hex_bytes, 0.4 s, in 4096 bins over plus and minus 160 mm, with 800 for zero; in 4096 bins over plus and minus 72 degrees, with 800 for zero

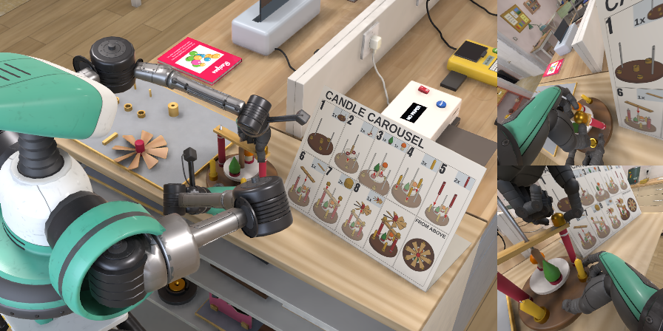R -35 1247 1262, 15 65 75, 98 -2 -18, 49, tips 23 4 125, 20 92 126, 6 44 72, -10 40 65, -21 39 59. L 23 1136 1286, 2 100 0, 1 0 -100, 19, tips 16 -23 107, 17 -71 108, 6 -44 74, -10 -40 66, -22 -39 60. Base. Camera 1277, 0 68 74, 100 1 0

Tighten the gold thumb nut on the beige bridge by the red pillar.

8008008008008008007A98008008008008008008008008008008008008008008007F48197F780D8023F4CE4800800800800800800800800800800800800800800800800800800
